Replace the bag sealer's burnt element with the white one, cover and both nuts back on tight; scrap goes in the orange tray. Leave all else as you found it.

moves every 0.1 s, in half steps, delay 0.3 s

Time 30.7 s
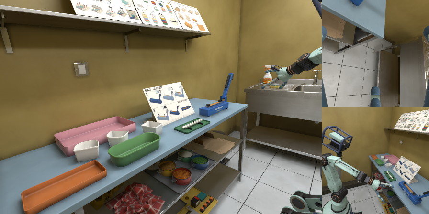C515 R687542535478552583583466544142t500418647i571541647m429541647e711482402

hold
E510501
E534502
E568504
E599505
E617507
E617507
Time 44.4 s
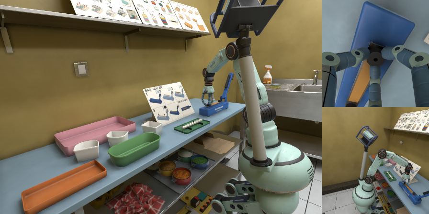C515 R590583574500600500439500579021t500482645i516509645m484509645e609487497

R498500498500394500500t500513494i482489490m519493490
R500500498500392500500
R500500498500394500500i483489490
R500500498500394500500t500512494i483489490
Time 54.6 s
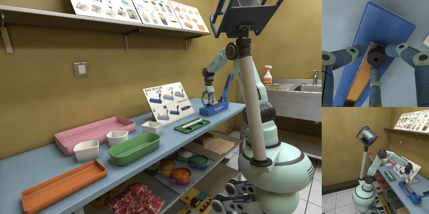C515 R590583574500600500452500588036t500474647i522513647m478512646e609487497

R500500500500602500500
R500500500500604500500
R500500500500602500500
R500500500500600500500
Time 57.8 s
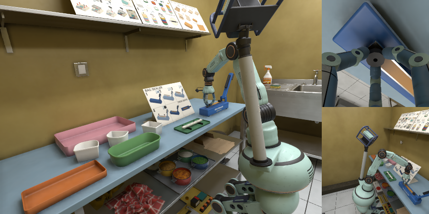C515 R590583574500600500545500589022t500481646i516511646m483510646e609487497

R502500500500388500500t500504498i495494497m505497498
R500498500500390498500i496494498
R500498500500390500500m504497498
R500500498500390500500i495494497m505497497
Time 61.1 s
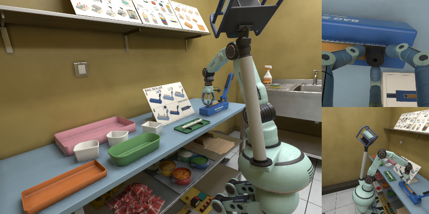C515 R590583574500600500402500481035t500474647i522513646m479513646e609487497

R500500500500602500500
R500500500500604500500
R500500500500602500500
R500500500498602502500
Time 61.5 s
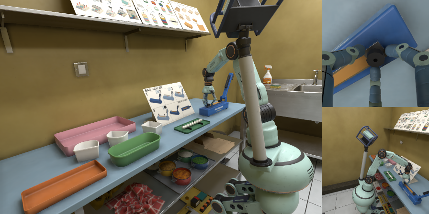C515 R590583574500600500416500555036t500474647i522513646m478513647e609487497

R500500500498604502500
R502500500500602500500
R500500500500600500500
R500500500500602500500
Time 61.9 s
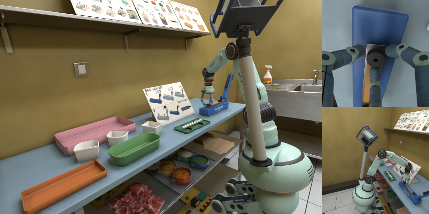C515 R590583574500600500479500598036t500474647i522513646m478513647e609487497

R500500500500602500500
R500500500498602500500
R500500500498602500500
R500500500500600500500
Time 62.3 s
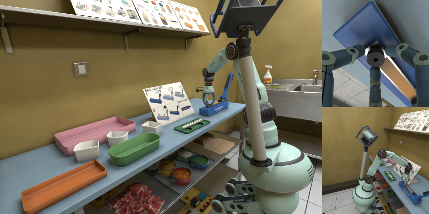C515 R590583574500600500553500585036t500474647i522513646m478513647e609487497

R500500500500590500500
R500500500500576500500
R500500500500546500500
hold
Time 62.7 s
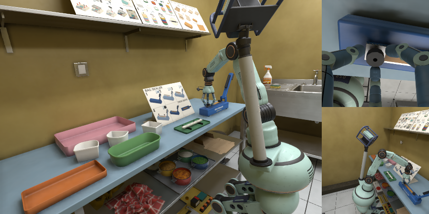C515 R590583574500600500597500525036t500474647i522513646m478513647e609487497

hold
hold
Rt500505500i496497500m505497500
R500500500500498500500
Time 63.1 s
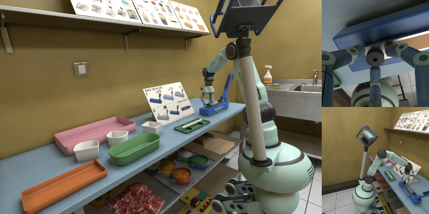C515 R590583574500600500599500488036t500474647i522513646m478513647e609487497

R500500500500494500500t500505500i496497500m505497500
R500500500500486500500t500503499i497498499m505498498
R500500500500458500500t500508497i490495496m511494495
R500500500500430500500t500508496i490494495m511494494
R500500500500408500500t500507497m510495495
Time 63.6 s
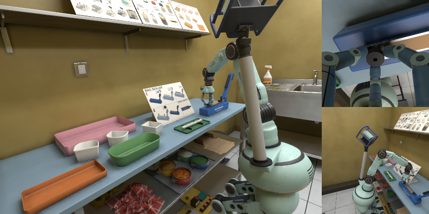C515 R590583574500600500600500491026t500479647i518510647m482510647e609487497

R500498500502396500500t500507497m510495495
R500498500502392500500t500508497i490493495m511494495
R500498500500390500500t500509496i489492494m512493494
R500498500500388500500
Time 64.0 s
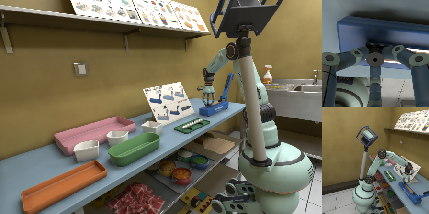C515 R590583574500600500593500537022t500481646i516510646m484509646e609487497

R500500500500388500500
R500498498500390500500i490492494m512494494
R500498498500390500500
R500498498502390500500
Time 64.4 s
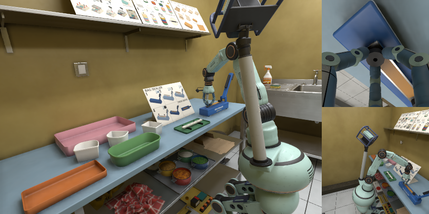C515 R590583574500600500535500594022t500481646i516510646m484509646e609487497

R500498498502388500500
R500498498500390500500
R500498498500390500500
R500498498500388500500t500508497i490491494m512493494
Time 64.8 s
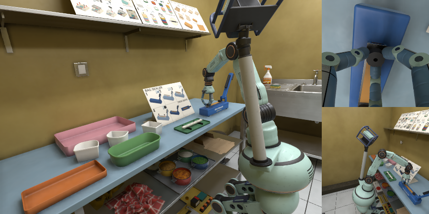C515 R590583574500600500455500589022t500481646i516510646m484510646e609487497

R500498498500386500500
R500500498500388500500
R502498498502390500500
R502498498502390500500
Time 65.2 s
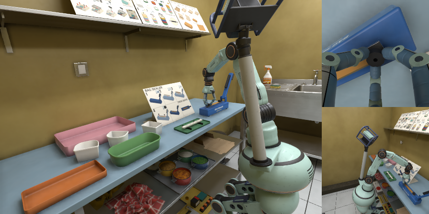C515 R590583574500600500404500526022t500481646i516510646m484509646e609487497

R502498498500388500500
R502498498500390500500t500508497i491491495m511494495
R502496500502390500500i492491495
R502496500502400500500t500507497m511495495
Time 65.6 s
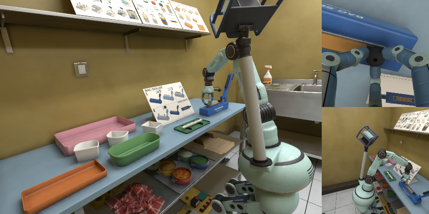C515 R590583574500600500416500446022t500481646i516510646m484509646e609487497

R502496500500416500500i492492496m510495495
R502498500500450500500t500507497i493493496
Rm508495496
Ri492494496
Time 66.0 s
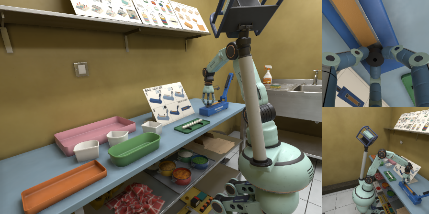C515 R590582574500600500480500402022t500481646i517509646m484509646e610487497

hold
R500498500
R500490500500502500500
R500480500500508500500t500506497i494495496m506496497
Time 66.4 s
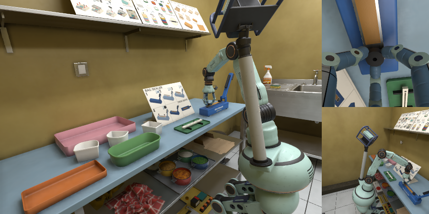C515 R590582574500600500502500400022t500480646i517509646m484509646e610487497

R500476502500526500500t500505498i495496498m504497498
R500478506500548500500
R497486516500564500500t500507497i493495496m507496497
R492496524498572500500t500508497i491493495m508495496
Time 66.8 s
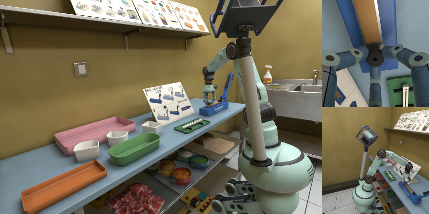C515 R590580574499600500499500400022t500480646i517509646m484509646e610486496

R490510531498578500500t500509496i490493494m509494495
R489522537500578500500i490493495m510493495
R489526539500578500500t500510496
R489526539500578500500i489493495
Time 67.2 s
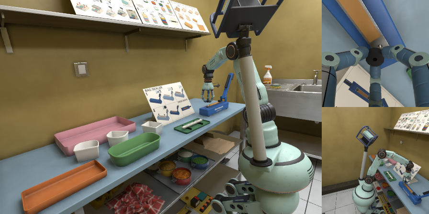C515 R589577577500600500456500410022t500480646i517509646m484509646e609487498

R489526539500580500500i489492494m510493495
R489526541500580500500
R489524541500578500500
R489526539500578500500i490493495
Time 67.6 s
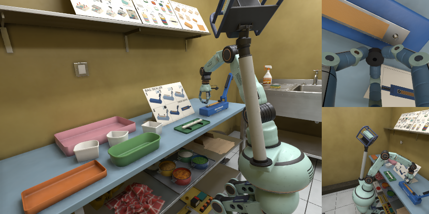C515 R587582585500600500413500450022t500480646i517509646m484509646e607491506

R489526539500578500500t500509496m509494496
R489526539500580500500
R489526539500580500500
R489526537500580500500i491493495
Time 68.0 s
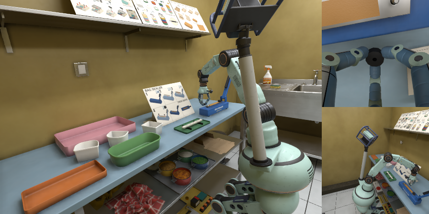C515 R584587594500600500400500507022t500480646i517509646m484509646e605497515

R492530530502576500500m508494495
R492534522502572500500
R495532510500560500500
R500528504500544500500
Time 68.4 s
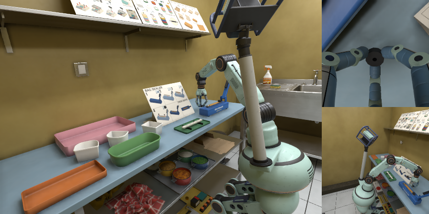C515 R582593603500600499422501562022t500480646i517509646m484509646e603504524

R500524500502522502500
R500518498502508502500i492494496m507494497
R500510500t500507497i493495497m505495498
hold
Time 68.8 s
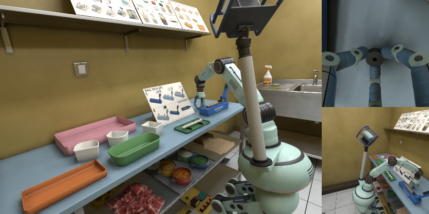C515 R581600606500600500457500590022t500480646i517509646m484509646e602508527

R500502500t500508497i493494496m507495497
Rt500509496i491493495m508494496
Rt500507497i493495496m507495497
Rt500502499i498498499m502498499
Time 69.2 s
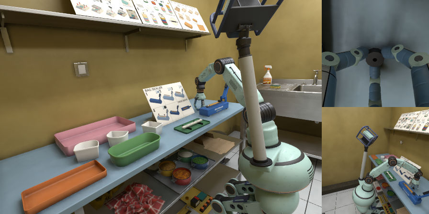C515 R581602606499600500460499592022t500480646i517509646m484509646e602508528

R500500500498498500500t500499500i501501500m499501500
R500490500t500497500i503502500m497502500
R500478500500504500500t500495500i504502500m495502500
R500464500500526500500t500489500i509505500m490506500
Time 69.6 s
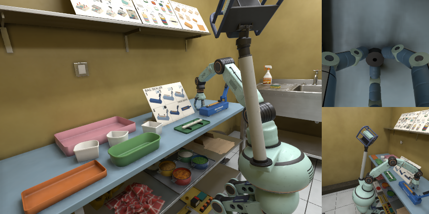C515 R581602606499600500460499592023t500480646i517509646m483509646e602508527

R500456500500550500500t500492500m492505500
R502452500500566498500
R506450500500576500500
R512454499500580500500
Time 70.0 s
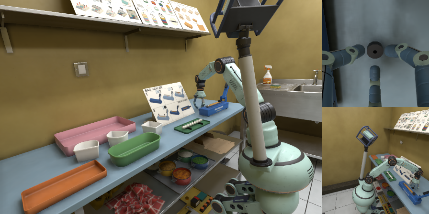C515 R581596605499600500473500596039t500471646i523513646m476513646e602507527

R518458499498580500500i500500501
R524464498498580500500
R530470498500582500500
R538476497500582500500
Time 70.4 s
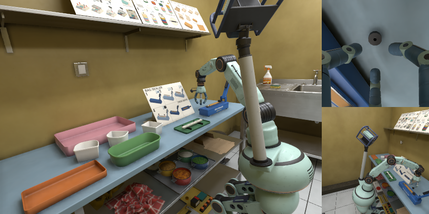C515 R583586605500600500529500596046t500469646i527515646m473515646e604504524

R544480495498580500500
R550486496498578500500
R554490496500580500500
R555490494500582500500
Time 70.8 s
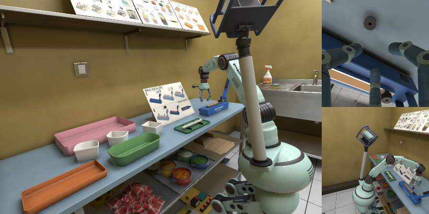C515 R590580605500600500579500562046t500469646i527515647m473515646e607502522

R553490494500580500500
R554490496498580498500
R556490496498580498500
R555488494500580500500
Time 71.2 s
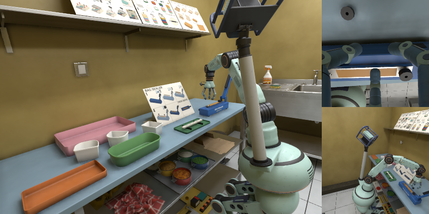C515 R602577604499600500600501505046t500469646i527515647m473515646e611499519

R553488494500578500500
R550492496498572500500
R542494497498562500500
R530494496500544498500
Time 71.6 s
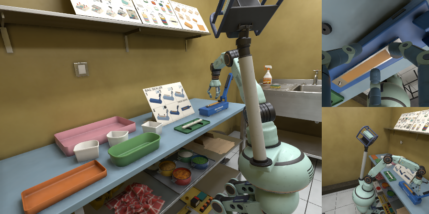C515 R614575602499600500585501447046t500469646i527515647m473515646e615497518

R518496497500528498500
R508498499500514500500
hold
hold
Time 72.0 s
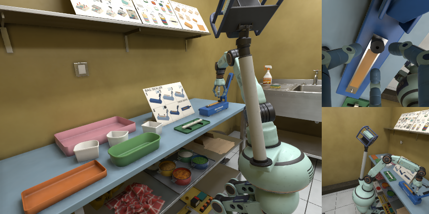C515 R622573602500600500557500418046t500469646i527515647m473515646e618496517

hold
R498512500t500501500i496498499m503499500
R498526500t500507498i489494496m510495497
R498536498t500502500i495498499m504498499
R500538498t500509498i489494496m510494496
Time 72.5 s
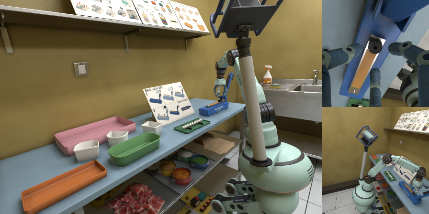C515 R623573602499600500554500416046t500469646i527515647m473515646e618496517

R500532500500500498500t500498502i505503502m496502502
R500522500
R500512500
Rt500498500
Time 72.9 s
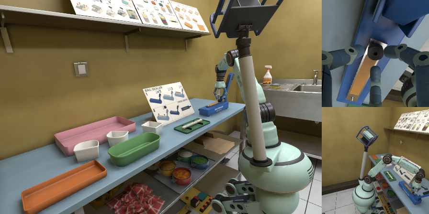C515 R622580601499600500554500416032t500474645i519511645m480512644e618497518

hold
hold
Rt500505500i496498500m504497500
R498500500
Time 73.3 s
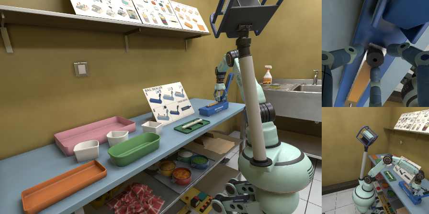C515 R622583601500600500554500416041t500471647i524514646m476514647e617497519

Rt500505500i496498500m505497500
Rt500505500i496498500m505498500
Rt500505500i496498500m504498500
Rt500502499i497498499m503498499
Rt500508497i489493495m511493495
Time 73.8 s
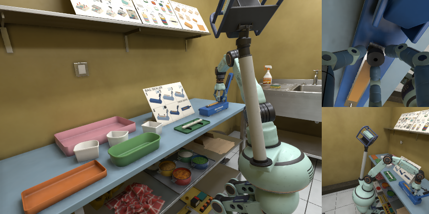C515 R622583601500600500554500416031t500477647i521512647m480511647e617497519

Rt500507497i491494496m510495496
Rt500508497i490495496m510495495
hold
R500500500500498500500i491495496
R500500500500496500500m509495496
R500500500500488500500
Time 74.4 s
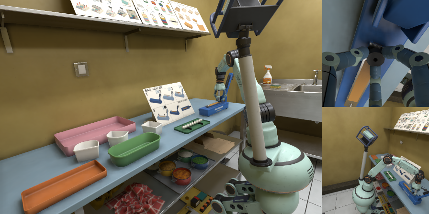C515 R622583601500600500554500416022t500481646i517510646m484509646e617497519

R500500500500462500500
R500500500500434500500
R498500500500412500500
R500500500500400500500
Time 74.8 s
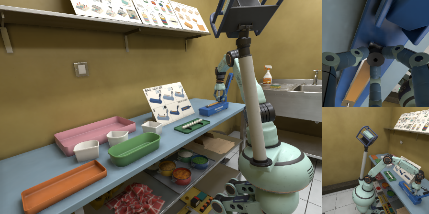C515 R622583601500600500560500420022t500481646i517510646m484509646e617497519

R500500500500394500500i490494495m510494495
R500500500500392500500t500508497
R500500500500396500500
R500500500500396502500m511494494
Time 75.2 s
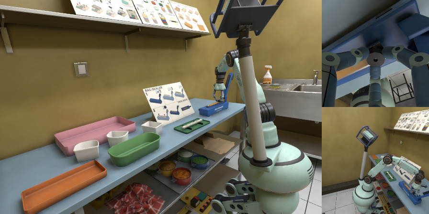C515 R622583601500600500597500475022t500481646i517510646m484509646e617497519

R500500500500392502500t500507497
R500500500500394500500i492494496m510495495
R498498500502394500500
R498498500500392500500
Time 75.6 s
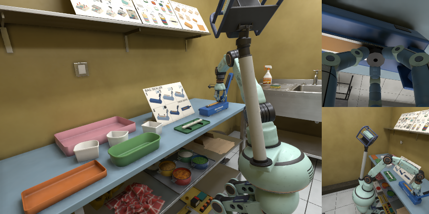C515 R622583601500600500585500552022t500481646i516510646m484509646e617497519

R500500500500394500500
R500500500500394500500
R500500500500394500500
R498500500500392500500
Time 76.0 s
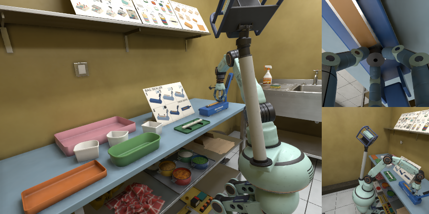C515 R622583601500600500522500598022t500481646i516510646m483509646e617497519

R498498500502394500500
R498500500502396500500m511495495
R500500500500394500500
R500500500500392500500
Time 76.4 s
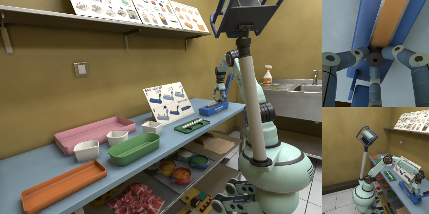C515 R622583601500600500446500584022t500481646i516510646m483509646e617497519

R498500500500392500500
R498498500500392500500
R498500500500394500500
R498500500502394500500
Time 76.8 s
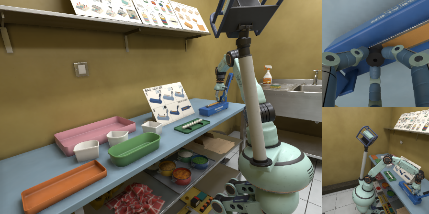C515 R622583601500600500402500519022t500481646i516510646m483509646e617497518

R500498500502394500500
R500500500500398500500t500508496i491495495
R498500500500406500500
R498498500500420500500
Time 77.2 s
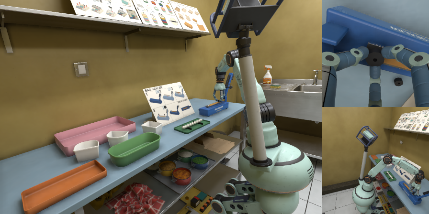C515 R622583601500600500418500443022t500480646i517509646m484509646e617497518

R500498500500452500500t500510496i488493494m513493494
Rt500511495i486492493m514492492
Rt500512495
Rt500511495
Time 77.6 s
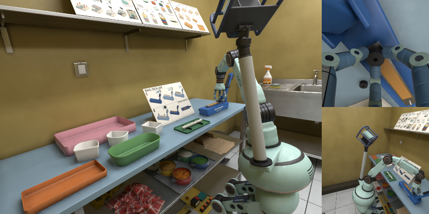C515 R622583601500600500468500405022t500481646i517509646m484509646e617497519

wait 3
R498498500t500510496i487493494m513492493
hold
hold
R500498500500504500500t500505498i493497497m507496497
R500498500500512500500t500500499i499500500m501500500
R498498500500536500500t500498500i502501500m498501500
R500498500500562500500t500496500i503502500m496502500
